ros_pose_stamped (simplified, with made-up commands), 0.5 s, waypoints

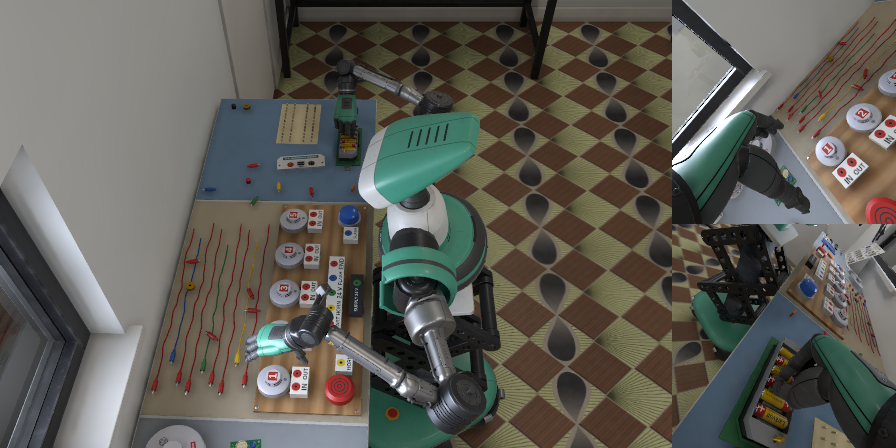R 236 -562 54, -1 -1 -100, 0 100 -1, 0, tips 15 38 124, 17 49 125, 6 44 70, -10 41 62, -21 40 56. L 358 376 244, 0 0 -100, -97 26 0, 96, tips 15 12 123, 21 -106 124, 4 -106 125, -13 -107 122, -28 -104 102. Base. Camera 144 1094 1563, 6 -64 -77, -100 -5 -4
right_pose: {position: {x: 0.2363, y: -0.5620, z: 0.0539}, orientation: {x: -0.002, y: -1.000, z: 0.003, w: 0.004}}
right_gripper: {position: 0.0000}
right_thumb: {thumb_x: 0.0153, thumb_y: 0.0379, thumb_z: 0.1243}
right_index: {index_x: 0.0173, index_y: 0.0491, index_z: 0.1249}
right_middle: {middle_x: 0.0063, middle_y: 0.0437, middle_z: 0.0695}
right_ring: {ring_x: -0.0099, ring_y: 0.0409, ring_z: 0.0618}
right_little: {little_x: -0.0209, little_y: 0.0401, little_z: 0.0557}
left_pose: {position: {x: 0.3581, y: 0.3763, z: 0.2445}, orientation: {x: -0.610, y: 0.793, z: 0.000, w: 0.001}}
left_gripper: {position: 0.0960}
left_thumb: {thumb_x: 0.0151, thumb_y: 0.0120, thumb_z: 0.1231}
left_index: {index_x: 0.0211, index_y: -0.1057, index_z: 0.1242}
left_middle: {middle_x: 0.0040, middle_y: -0.1062, middle_z: 0.1253}
left_ring: {ring_x: -0.0125, ring_y: -0.1069, ring_z: 0.1215}
left_little: {little_x: -0.0281, little_y: -0.1044, little_z: 0.1022}
base: {forward: 0.0000, left: 0.0000, turn_left: 0.000}

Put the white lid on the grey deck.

right_pose: {position: {x: 0.2378, y: -0.5633, z: 0.1015}, orientation: {x: -0.002, y: -1.000, z: 0.003, w: 0.003}}
right_gripper: {position: 0.0100}
right_thumb: {thumb_x: 0.0153, thumb_y: 0.0299, thumb_z: 0.1243}
right_index: {index_x: 0.0152, index_y: 0.0652, index_z: 0.1261}
right_middle: {middle_x: 0.0063, middle_y: 0.0438, middle_z: 0.0740}
right_ring: {ring_x: -0.0099, ring_y: 0.0407, ring_z: 0.0656}
right_little: {little_x: -0.0212, little_y: 0.0395, little_z: 0.0592}
left_pose: {position: {x: 0.3586, y: 0.3750, z: 0.2452}, orientation: {x: -0.610, y: 0.793, z: 0.000, w: 0.001}}
base: {forward: 0.0000, left: -0.0001, turn_left: 0.000}
